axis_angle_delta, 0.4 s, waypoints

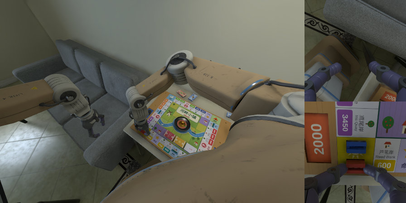R 334 -111 33, 0 0 -100, -91 -40 0, 25, tips 0 -20 145, 0 21 146. L 427 94 116, 0 0 -100, 79 -62 0, 43, tips 0 30 146, 0 -30 147. Base. Camera 87 -38 640, 55 -31 -78, -49 -87 0

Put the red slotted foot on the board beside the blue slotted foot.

right position: 0.0 0.0 -0.1; gripper: 1.0; thumb: 0.0 1.0 -0.4; index: 0.0 -1.6 -0.6
left position: 0.0 0.0 0.0; gripper: 4.4; thumb: 0.0 0.0 0.0; index: 0.0 0.0 0.0
